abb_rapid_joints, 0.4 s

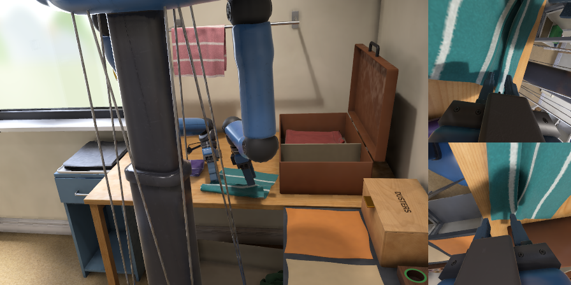R joints -34 -15 103 -14 -93 -69, 306 -132 836, 6 -26 -97, 98 21 0, 45. L joints -16 9 64 25 -96 -61, 346 40 796, -48 -30 -83, -82 -18 54, 26. Torso joints 798. Base. Camera -895 -507 1516, 85 37 -38, 37 -93 -8
T_ROB_R: MoveAbsJ [-33.5,-15.4,102.9,-14.2,-92.9,-68.8], vmax, fine, tool0;
T_ROB_R: g_MoveTo 45.2;
T_ROB_L: MoveAbsJ [-16.5,9.2,63.7,24.9,-96.5,-60.6], vmax, fine, tool0;
T_ROB_L: g_MoveTo 25.7;
Set_torso [798.1];
Set_base [0.0,0.0,0.0];

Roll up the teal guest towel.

T_ROB_R: MoveAbsJ [-33.0,-13.7,101.5,-13.7,-93.8,-67.7], vmax, fine, tool0;
T_ROB_R: g_MoveTo 65.2;
T_ROB_L: MoveAbsJ [-18.3,3.7,77.5,21.3,-96.5,-58.7], vmax, fine, tool0;
T_ROB_L: g_MoveTo 39.7;
Set_base [0.0,-0.1,0.0];
